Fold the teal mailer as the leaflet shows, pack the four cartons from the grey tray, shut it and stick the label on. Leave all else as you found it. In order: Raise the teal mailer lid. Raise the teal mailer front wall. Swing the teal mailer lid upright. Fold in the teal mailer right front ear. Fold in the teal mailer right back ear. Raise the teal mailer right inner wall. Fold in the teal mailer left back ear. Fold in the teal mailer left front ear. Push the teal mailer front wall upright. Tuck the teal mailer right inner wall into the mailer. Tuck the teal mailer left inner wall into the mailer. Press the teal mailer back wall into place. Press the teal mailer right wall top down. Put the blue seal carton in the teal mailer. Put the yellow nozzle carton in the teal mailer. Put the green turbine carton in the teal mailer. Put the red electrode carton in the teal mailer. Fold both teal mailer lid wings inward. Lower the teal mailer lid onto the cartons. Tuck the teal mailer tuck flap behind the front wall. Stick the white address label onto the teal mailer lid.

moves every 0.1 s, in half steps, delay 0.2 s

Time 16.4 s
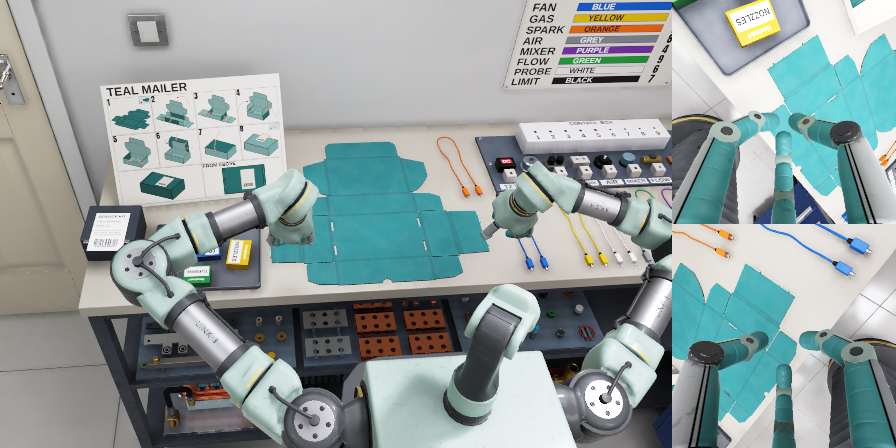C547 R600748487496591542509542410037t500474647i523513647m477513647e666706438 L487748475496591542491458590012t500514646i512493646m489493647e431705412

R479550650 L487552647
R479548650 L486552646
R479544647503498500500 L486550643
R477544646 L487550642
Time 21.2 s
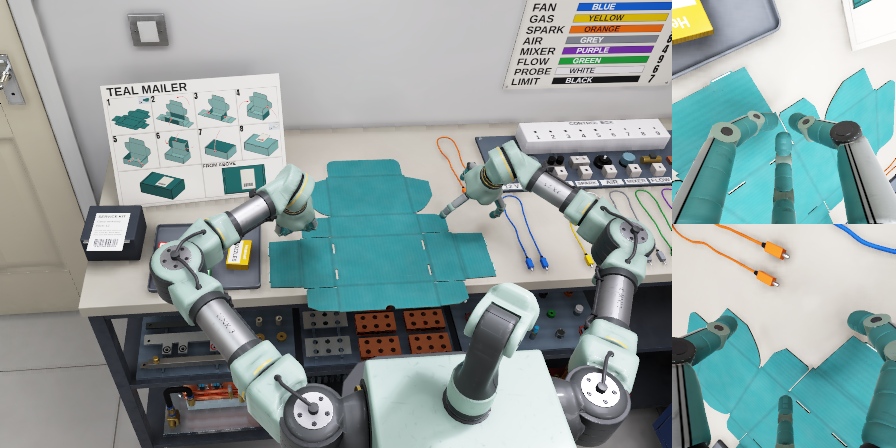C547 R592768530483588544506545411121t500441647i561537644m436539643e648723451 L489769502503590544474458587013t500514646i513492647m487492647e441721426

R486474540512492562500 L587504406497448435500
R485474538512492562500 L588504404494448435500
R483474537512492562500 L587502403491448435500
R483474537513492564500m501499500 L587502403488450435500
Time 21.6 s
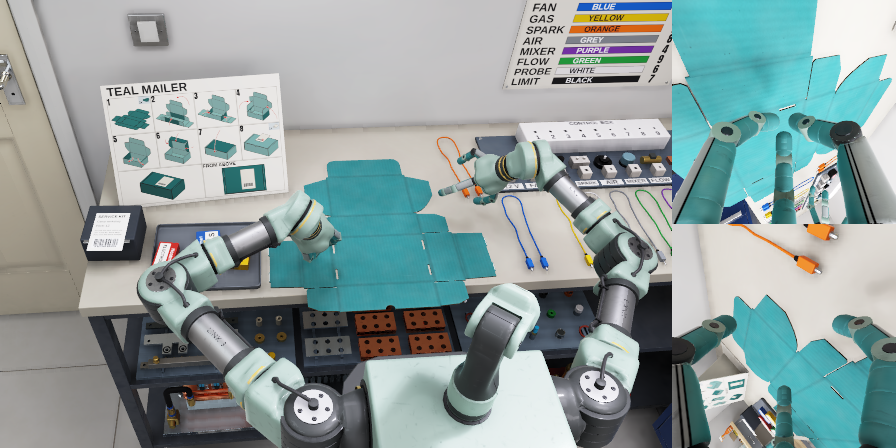C547 R588763537452574547493550414105t500440647i552530647m447531647e651731449 L504769487520586547437474574012t500514646i512493647m488493646e436729420

R485476538512492562500 L587504403484452434500
R485482538512494562500 L585510407482456435500
R481494537510494558500 L585518410481458437500
R479516533510494547500 L573534423484468448500
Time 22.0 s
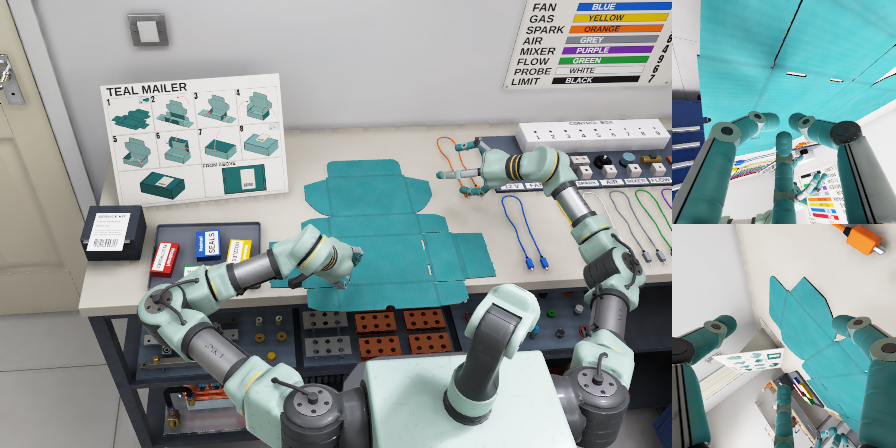C547 R585758543427549548479551417104t500440647i552530647m448530647e649741449 L519770471537578550415507552012t500514646i512493647m488493646e435741417

R480542526507496530500 L555550444488478466500e521578484
R482552516504498516500 L535558467e515562484
R487546507 L521556481e510546484
R493530501 L510550490e506536483
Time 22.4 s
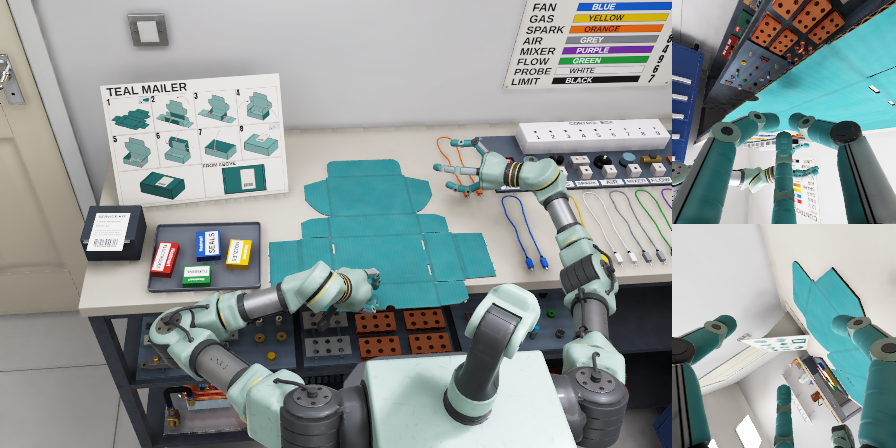C547 R582761549416527547469548418104t500440647i552530647m448530647e640749451 L531776460548571551413534535012t500514646i512493647m488493646e438756415

L504540493
L501530496
hold
hold
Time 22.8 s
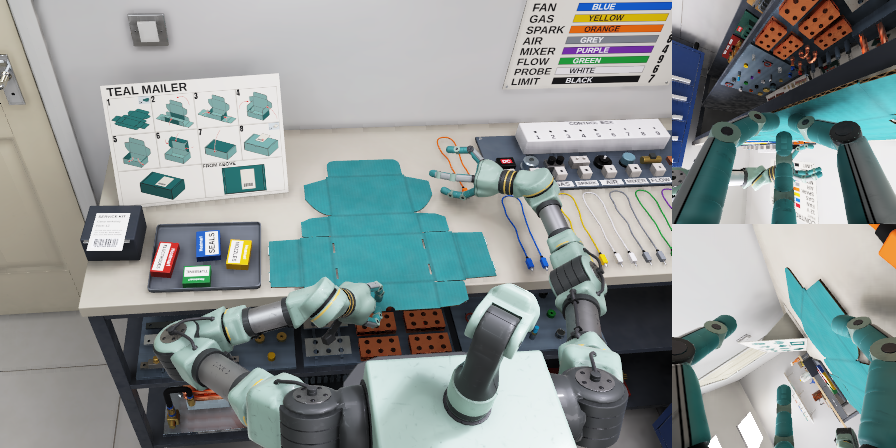C547 R580767550416525548468548418104t500440647i552530647m448530647e635751452 L533784458549570551413535534011t500513646i512493647m488493646e440762412

hold
Lt500502502
Lt500503502
hold
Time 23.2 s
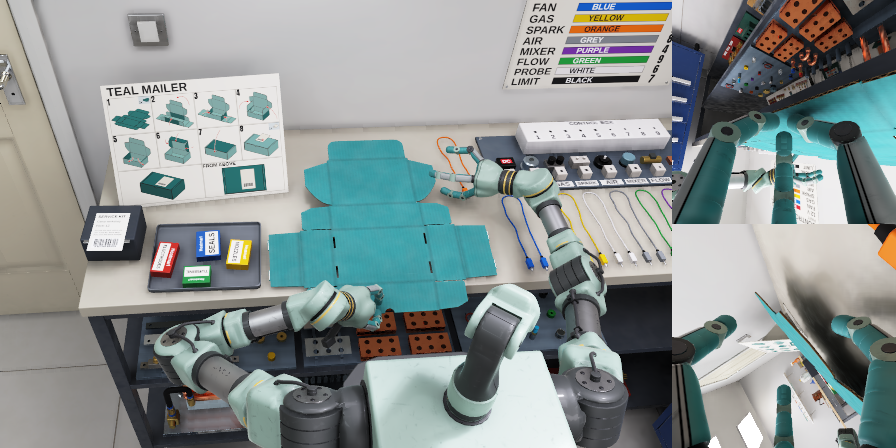C547 R580767550416526548468548418104t500440647i552530647m448530647e635751452 L533785458549571551413535534011t500512646i512493647m488493646e440764411

L500500500
Lt500504502
hold
hold
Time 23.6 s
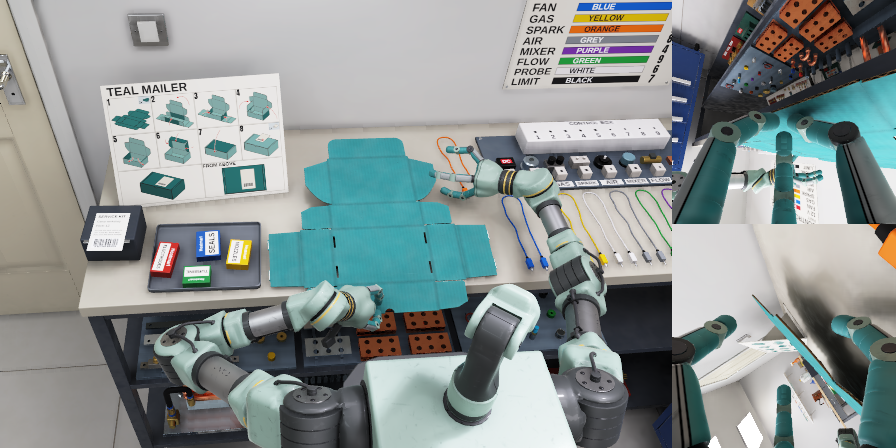C547 R580767550416526548468548418104t500440647i552530647m448530647e635751452 L533785458549571551413535534011t500512646i512493647m488493646e440764411

hold
R479496496 Lt500504501
R459498499
R442500499
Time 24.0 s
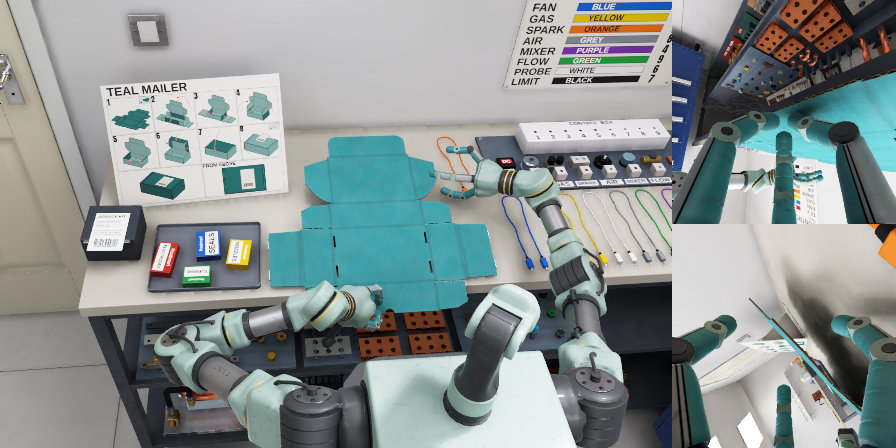C547 R580767550416526548468548418104t500440647i552530647m448530647e635751452 L533786458549571551413535534011t500513647i512493647m488493646e440764411

R438500501500502500500 Lt500504502
R438500501 Lt500505502
R442500499 L499494501
R459500499 L497468511
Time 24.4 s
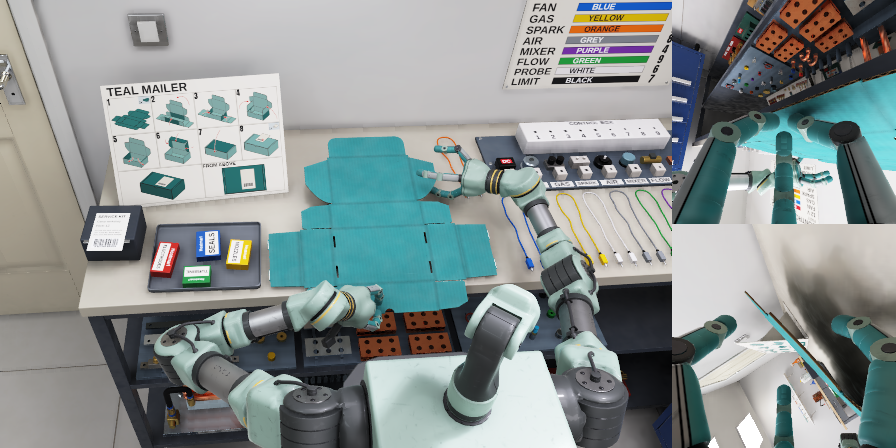C547 R571767551416525548468548418104t500440647i552530647m448530647e631752453 L533786458549571551413535534011t500513646i512493647m488493646e440764411

R477498497 L496444524
L496442550500494500500
L498460571500490500500t500501500
L498480588500484500500t500497499e524484535
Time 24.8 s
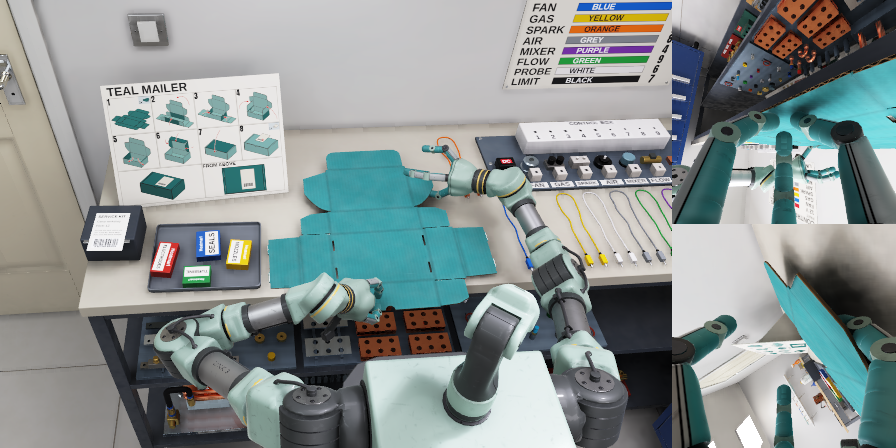C547 R565768552416526548468548419104t500440647i552530647m448530647e627753453 L533780461549571551413535534014t500517648i512493647m488493646e440762413

L497492592500482500500
L498506582500484500500t500497499
L498516565501488499500
L500526540501492499500
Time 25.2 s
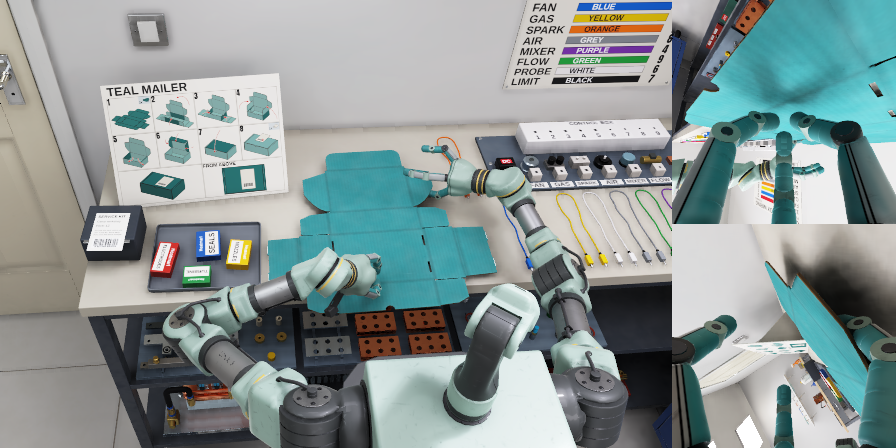C547 R565768551416526548468548419104t500440647i552530647m448530647e627753453 L532777475544571555410536526013t500515647i512493647m488493646e443758419

Ri499500499 L499532518
L500536506
R499496493503500497500 L499538499
R494496486518500490500i499499500 L501532496
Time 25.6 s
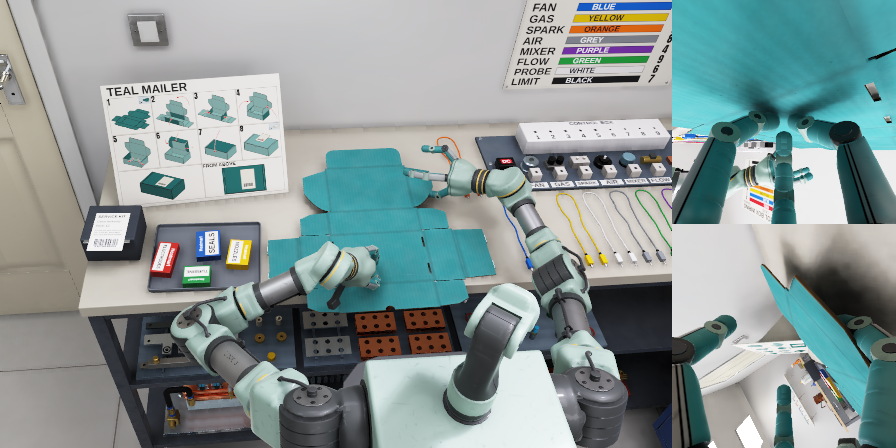C547 R565768551416526548468548419104t500440647i552530646m448530647e627753453 L532782482542570557409536523011t500512646i512493647m488493646e446760420

R488496475535498481500 Lt500505503
R483488461548488480500i498499501 Lt500507504i504503501
R478478451551476483500i497499501 Lt500509505
R477472446551468485500 Lt500510505i505503502
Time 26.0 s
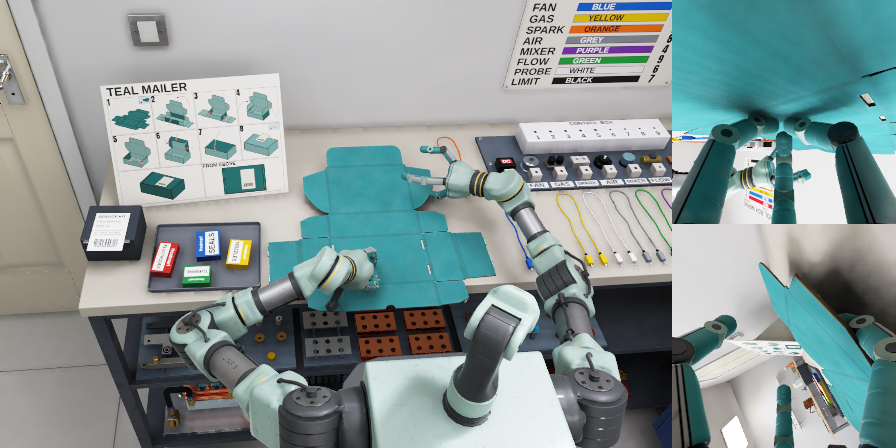C547 R564767549418525551472560425105t500440647i554530646m448530647e629755452 L531783483542569559410536523007t500508643i509490646m488493646e446763419

R477468441551464488500i495499501 Lt500511506i506504502
R481468434551460491500i494499501 Lt500512506
R488466427549458492500i493499501 Lt500513507i507505502
R496464421547456495500i492498501 Lt500514507i508505502
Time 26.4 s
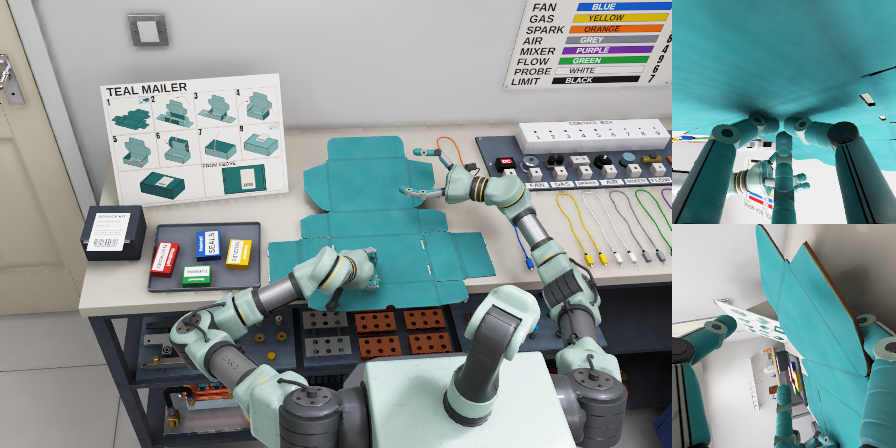C547 R560763540411519542490582443106t500440647i555531646m448530647e634759449 L531783483542569559409536523007t500509644i509491646m488493646e446763419

R503464417544454498500i492498501 Lt500515507i509505502
R513466418542452500500i491498501 Lt500516507i509505502
R521470422542450502500 Lt500517507i510505502
R523476430542452502500 Lt500518507
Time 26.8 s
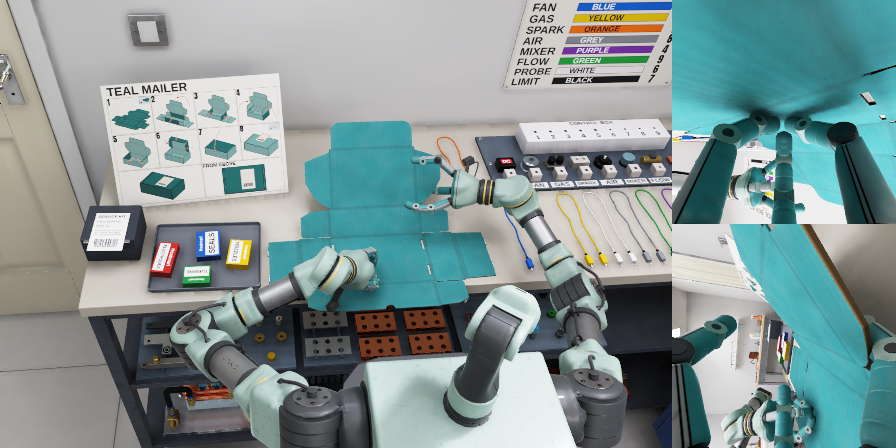C547 R559757527404513523505594467105t500440647i554530646m448530647e637760448 L531783483542569559409536523008t500509645i509492646m488493646e446763419

R525482435542454502500 Lt500519507i510505502
R524488442545456497500i494498500 Lt500519507i511504502
R522490443547458493500 Lt500520507
R519492446548460485500 Lt500520507i512503503
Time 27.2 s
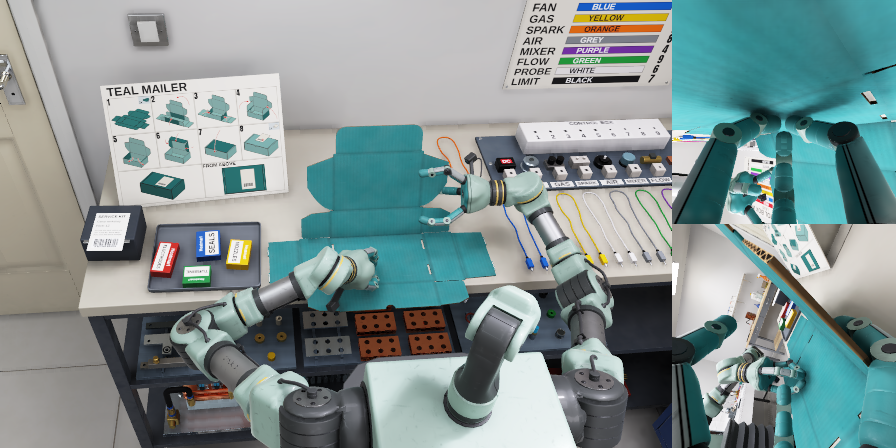C547 R563754514400510499510599493103t500440647i551531647m448530647e639758448 L532782483542569559410536523008t500510645i510494646m488493646e446763419

R518490445548464480500i495497500 Lt500521507
R516490440549468476500i496496500 Lt500521507i512503503
R515488439549470470500 Lt500521507i513502503
R515490433549472467500i497496500 Lt500521507i513502504
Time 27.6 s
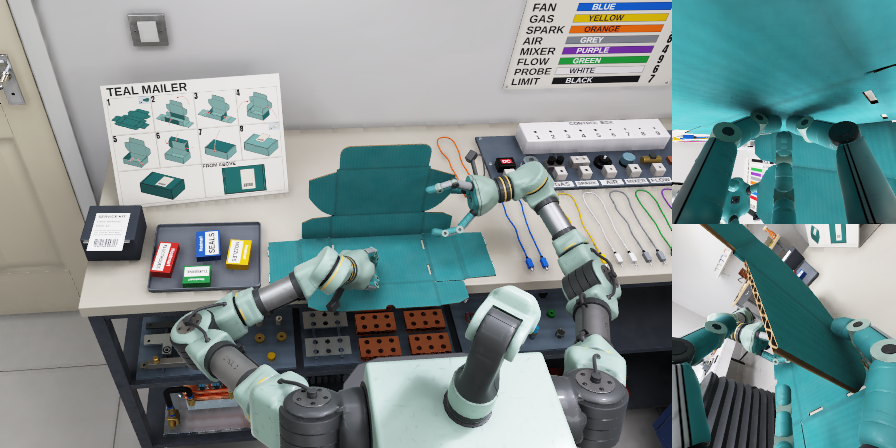C547 R566753505404521481516596523103t500440647i550531647m448530647e641752450 L532782482542569559410536523008t500511645i510494645m488493646e446763419

R516492429548474466500 Lt500521507i513501504
R518500425546472464500i498498501 Li514501504
R519508423545470466500 Li514500504
R521520422544468467500
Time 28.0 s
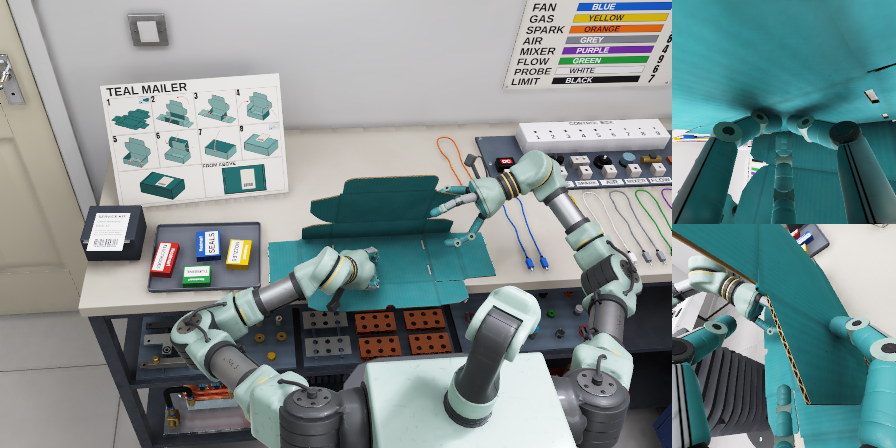C547 R569752494414544476527581552102t500440647i550529646m448530647e649745448 L532782482542569559410536523009t500512645i510495645m488493646e446763419

R522532423542466469500i498498500 Lt500521507i515499505
R522544432542466471500
R518550442539468474500
R512538462527478481500i499499500 Li516498505
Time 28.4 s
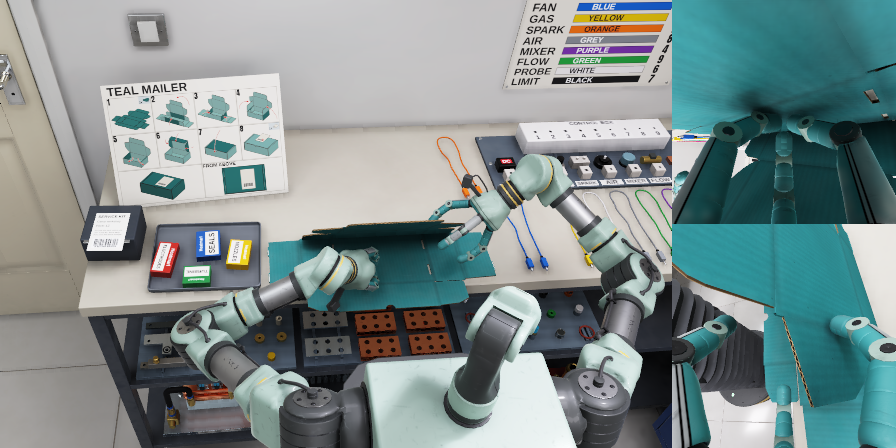C547 R573756481429566476529559576103t500440647i551529647m448530647e657740445 L532782482542569559410536523009t500512645i510495645m488493646e446763419

R505522480
R501506493504496496500i499500500 Li517497505
R500504497
hold
